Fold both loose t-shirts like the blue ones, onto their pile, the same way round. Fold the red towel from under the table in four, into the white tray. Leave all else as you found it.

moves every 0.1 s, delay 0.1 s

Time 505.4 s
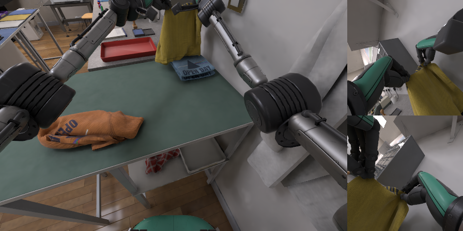C549 R525531431496554584498416554000t514537625i520552626m504552626r487547622l473549609e554547300 L497531421547555569469584455000t514456624i521450625m501449627r487453621l472451609e440542300 E500542

hold
hold
R499489498499500500500 L499489499499500501500
R498479498498500500500 L498479498
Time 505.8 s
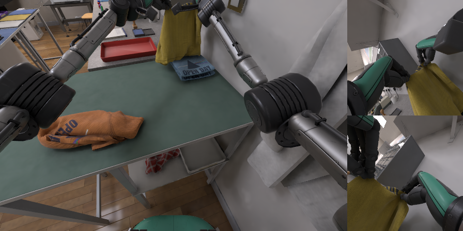C549 R525531431496554584498416554000t514537625i520552626m504552626r487547622l473549609e554547300 L497532421547555569469584455000t514456624i521450625m501449627r487453621l472451609e440542300 E500542

R498473497498500500500 L498474497498499501500
R498477497497500500500 L498477497
R499485498 L499485498499500501500
hold
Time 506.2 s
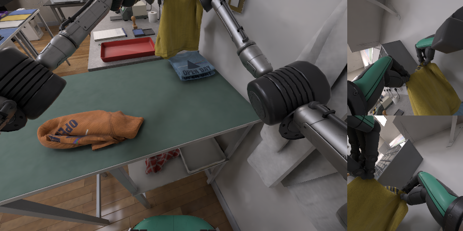C549 R524520430496557582498418557000t514537625i520552626m504552626r487547622l473549609e554540301 L496521421546557568468582453000t514456624i521450625m501449627r487453621l472451609e438535301 E500542

hold
L500499501
hold
hold
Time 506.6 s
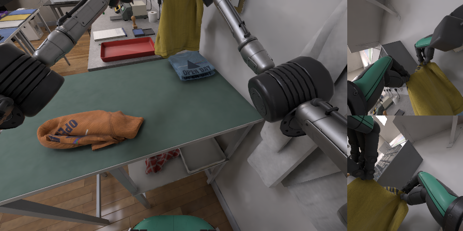C549 R524520430496558582498418557000t514537625i520552626m504552626r487547622l473549609e554540301 L496521421546558567467582453000t514456624i521450625m501449627r487453621l472451609e439534301 E500542

hold
hold
hold
B498506502
